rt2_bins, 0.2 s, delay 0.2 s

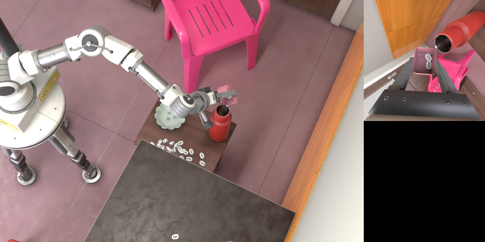R 706 315 307, 36 67 -64, -67 -29 -68, 54. Camera 894 -408 1943, -16 32 -93, 90 45 0

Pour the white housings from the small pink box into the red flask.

0 128 126 126 139 130 124 114
